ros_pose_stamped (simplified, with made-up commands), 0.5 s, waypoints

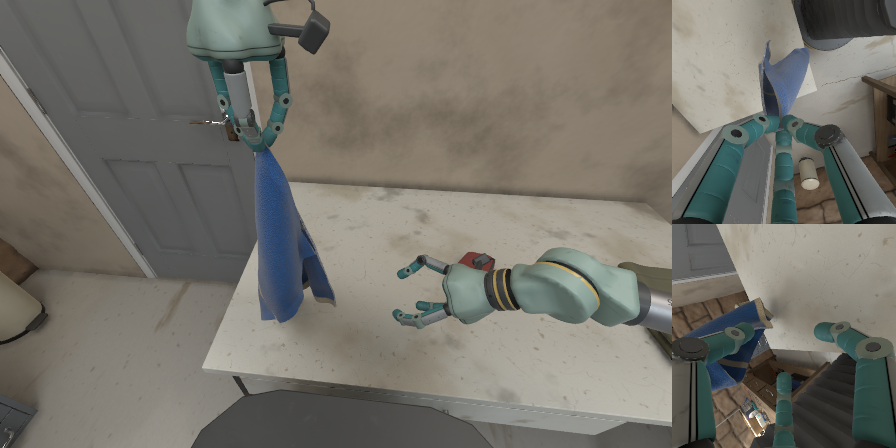R 425 -97 959, 28 69 -66, -76 -25 -59, 70, tips 0 -43 147, 37 22 147, -37 22 147. L 429 139 1263, 0 0 -100, -99 -14 0, 0, tips 0 5 148, 7 -8 148, -5 -3 148. Base. Head 6 42. Camera 109 8 1420, 74 8 -67, 10 -99 0
right_pose: {position: {x: 0.4251, y: -0.0973, z: 0.9586}, orientation: {x: -0.790, y: 0.455, z: 0.056, w: 0.407}}
right_gripper: {position: 0.0701}
right_thumb: {thumb_x: 0.0000, thumb_y: -0.0428, thumb_z: 0.1467}
right_index: {index_x: 0.0375, index_y: 0.0216, index_z: 0.1468}
right_middle: {middle_x: -0.0372, middle_y: 0.0217, middle_z: 0.1466}
left_pose: {position: {x: 0.4290, y: 0.1386, z: 1.2630}, orientation: {x: 0.754, y: -0.657, z: -0.002, w: 0.000}}
left_gripper: {position: 0.0000}
left_thumb: {thumb_x: 0.0000, thumb_y: 0.0048, thumb_z: 0.1476}
left_index: {index_x: 0.0068, index_y: -0.0080, index_z: 0.1481}
left_middle: {middle_x: -0.0049, middle_y: -0.0030, middle_z: 0.1484}
base: {forward: 0.0000, left: 0.0000, turn_left: 0.000}
head: {pan: 0.104, tilt: 0.733}

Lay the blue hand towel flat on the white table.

right_pose: {position: {x: 0.4173, y: -0.0431, z: 0.9309}, orientation: {x: -0.792, y: 0.350, z: 0.067, w: 0.495}}
right_gripper: {position: 0.0703}
right_thumb: {thumb_x: 0.0000, thumb_y: -0.0430, thumb_z: 0.1468}
right_index: {index_x: 0.0373, index_y: 0.0214, index_z: 0.1471}
right_middle: {middle_x: -0.0369, middle_y: 0.0215, middle_z: 0.1465}
left_pose: {position: {x: 0.4295, y: 0.1386, z: 1.2629}, orientation: {x: 0.754, y: -0.657, z: -0.002, w: 0.000}}
left_gripper: {position: 0.0459}
left_thumb: {thumb_x: 0.0000, thumb_y: -0.0251, thumb_z: 0.1260}
left_index: {index_x: -0.0277, index_y: 0.0161, index_z: 0.1149}
left_middle: {middle_x: 0.0309, middle_y: 0.0180, middle_z: 0.1136}
base: {forward: 0.0002, left: 0.0001, turn_left: 0.000}
